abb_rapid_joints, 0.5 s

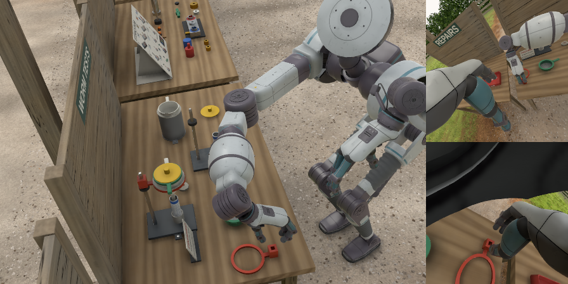R joints 124 -9 -85 51 122 -97 -95, 702 287 92, -2 1 -100, -92 38 2, 43, tips 21 26 153, 34 90 155, 9 90 154. L joints 53 95 23 130 95 -89 41, 519 402 366, 0 0 -100, -100 0 0, 119, tips 21 14 152, 30 -130 154, 6 -130 154. Torso joints 270. Base. Camera 1153 955 1219, -30 -69 -66, -87 48 -10
T_ROB_R: MoveAbsJ [123.8,-8.9,-85.0,51.1,122.2,-96.7,-94.5], vmax, fine, tool0;
T_ROB_R: g_MoveTo 43.0;
T_ROB_R: Set_thumb [21.3,26.2,153.0];
T_ROB_R: Set_index [33.9,89.7,154.5];
T_ROB_R: Set_middle [9.1,89.6,154.4];
T_ROB_L: MoveAbsJ [52.9,94.8,23.3,129.6,95.0,-89.2,41.3], vmax, fine, tool0;
T_ROB_L: g_MoveTo 119.0;
T_ROB_L: Set_thumb [21.4,13.5,151.9];
T_ROB_L: Set_index [29.9,-129.6,153.6];
T_ROB_L: Set_middle [5.8,-130.1,154.5];
Set_torso [270.1];
Set_base [0.0,0.0,0.0];

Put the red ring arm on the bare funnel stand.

T_ROB_R: MoveAbsJ [122.6,-11.1,-86.2,47.8,120.5,-97.9,-99.8], vmax, fine, tool0;
T_ROB_R: g_MoveTo 42.8;
T_ROB_R: Set_thumb [21.5,26.0,153.0];
T_ROB_R: Set_index [33.9,89.8,154.5];
T_ROB_R: Set_middle [9.1,88.8,154.4];
T_ROB_L: MoveAbsJ [52.9,94.5,23.3,129.6,94.9,-89.3,41.2], vmax, fine, tool0;
Set_base [0.2,0.0,0.0];
